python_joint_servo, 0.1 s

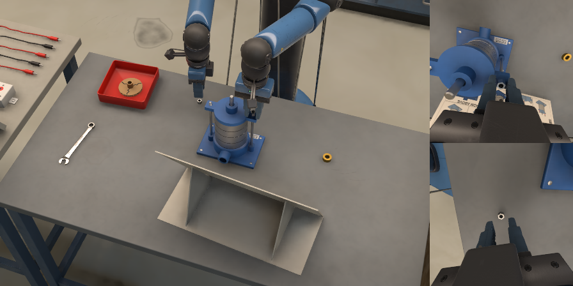R joints -13 -9 91 0 -82 -90, 364 -152 62, 0 0 -100, 97 23 0, 26. L joints -20 15 85 0 -101 -159, 501 61 187, 0 0 -100, -2 100 0, 21. Torso joints 845. Base. Camera 1539 324 1426, -57 -21 -79, -32 95 -1
right.servo_j([-0.222, -0.153, 1.590, -0.002, -1.438, -1.576])
right.gripper.move(0.026)
left.servo_j([-0.352, 0.264, 1.491, -0.001, -1.758, -2.767])
left.gripper.move(0.021)
torso.move(0.845)
base.move(0.000, 0.000, 0.000)

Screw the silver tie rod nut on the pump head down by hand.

left.servo_j([-0.351, 0.266, 1.493, 0.001, -1.762, -2.288])
